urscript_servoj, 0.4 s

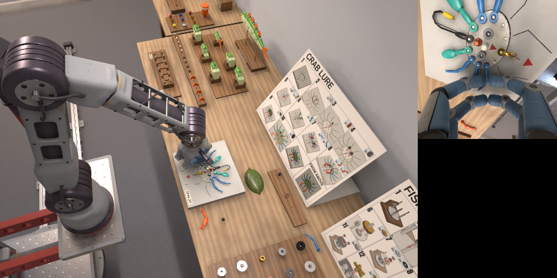R joints 3 6 131 19 42 140, 705 37 27, 5 21 -98, -91 -39 -13, 4, tips 18 -10 130, 18 9 131, -18 8 130, -18 -7 131. Torso joints 242. Camera 577 -514 929, 18 55 -82, 95 -30 1
servoj([0.0443, 0.1125, 2.2785, 0.3277, 0.7367, 2.4379])
rq_move(248)
set_thumb([0.018, -0.010, 0.130])
set_index([0.018, 0.009, 0.131])
set_middle([-0.018, 0.008, 0.130])
set_ring([-0.018, -0.007, 0.131])
set_torso([0.242])

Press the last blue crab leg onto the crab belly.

servoj([0.0660, 0.1036, 2.2302, 0.2965, 0.8038, 2.4533])
rq_move(228)
set_thumb([0.018, -0.014, 0.130])
set_index([0.018, 0.015, 0.131])
set_middle([-0.018, 0.014, 0.130])
set_ring([-0.018, -0.014, 0.131])
